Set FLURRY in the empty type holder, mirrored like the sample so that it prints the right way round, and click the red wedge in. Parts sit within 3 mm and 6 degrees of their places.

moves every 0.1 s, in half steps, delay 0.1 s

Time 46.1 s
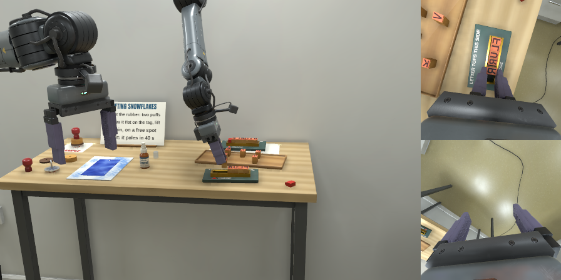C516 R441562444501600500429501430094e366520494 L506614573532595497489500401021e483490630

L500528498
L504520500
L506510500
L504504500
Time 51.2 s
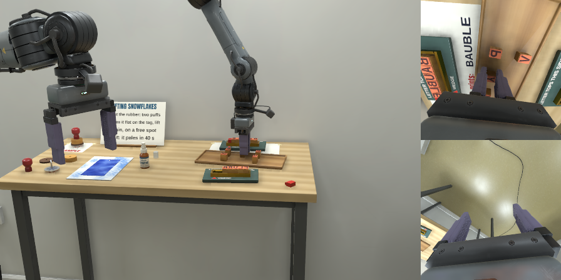C516 R441562444501600500429501430094e366520494 L527621620500600500471500404021e494484627

L500458500500496500500
L496444492500478502500
L489442478500458502500
L483462469500438500500e495470522
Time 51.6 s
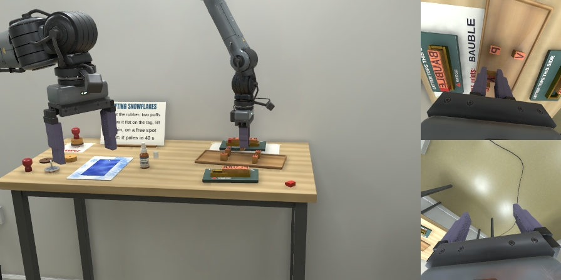C516 R441562444501600500429501430094e366520494 L526611618500600500482500402021e497472632

L478484461500424500500e479502519
L474498459500418500500
L478500459500416500500
L478500459500414500500
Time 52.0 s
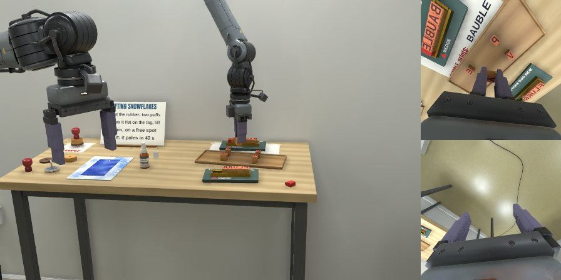C516 R441562444501600500429501430094e366520494 L522608610500600500539500408021e491475636

L476500459500416500500
L476500461500416500500
L476500461500416500500
L476500459500416500500
